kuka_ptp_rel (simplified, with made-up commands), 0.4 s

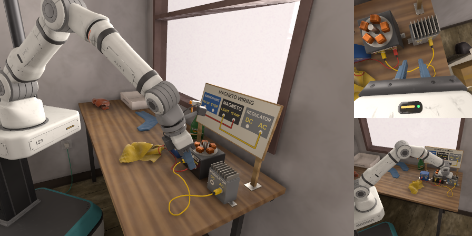R joints 8 48 80 27 38 -63, 763 -38 111, 32 23 -92, 58 -81 0, 30. Torso joints 390. Base. Camera 863 -562 449, -25 90 -35, 96 28 5

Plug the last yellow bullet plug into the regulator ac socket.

PTP_REL {A1 -3.55, A2 -9.89, A3 17.37, A4 -5.34, A5 -12.57, A6 21.25}
GRIP(37.2)
